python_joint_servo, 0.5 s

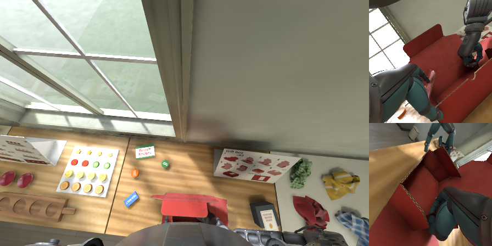R joints -14 45 -90 97 -73 -36 59, 1 -109 34, 33 -7 -94, 24 97 1, 0, tips 14 35 105, 20 50 106, 7 45 62, -10 43 55. L joints -36 29 -81 70 -116 -86 134, -73 111 96, 56 -15 -82, -78 23 -58, 54, tips 16 1 124, 14 -92 125, 6 -43 74, -10 -40 66. Torso joints 675. Base. Head 0 69. Camera 216 0 964, 36 0 -93, 0 -100 0
right.servo_j([-0.240, 0.791, -1.564, 1.698, -1.274, -0.632, 1.030])
right.gripper.move(0.000)
right.move_thumb(0.014, 0.035, 0.105)
right.move_index(0.020, 0.050, 0.106)
right.move_middle(0.007, 0.045, 0.062)
right.move_ring(-0.010, 0.043, 0.055)
left.servo_j([-0.626, 0.512, -1.419, 1.221, -2.017, -1.496, 2.343])
left.gripper.move(0.054)
left.move_thumb(0.016, 0.001, 0.124)
left.move_index(0.014, -0.092, 0.125)
left.move_middle(0.006, -0.043, 0.074)
left.move_ring(-0.010, -0.040, 0.066)
torso.move(0.675)
base.move(0.000, 0.000, 0.000)
head.move(0.000, 1.199)

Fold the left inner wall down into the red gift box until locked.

right.servo_j([-0.235, 0.779, -1.563, 1.669, -1.287, -0.624, 1.050])
right.move_thumb(0.018, 0.051, 0.096)
right.move_index(0.024, 0.032, 0.094)
right.move_middle(0.007, 0.045, 0.063)
right.move_ring(-0.010, 0.043, 0.056)
left.servo_j([-0.607, 0.647, -1.387, 1.498, -1.850, -1.186, 2.151])
left.gripper.move(0.038)
left.move_thumb(0.017, -0.006, 0.125)
left.move_index(0.016, -0.091, 0.125)
torso.move(0.674)
head.move(0.000, 1.198)
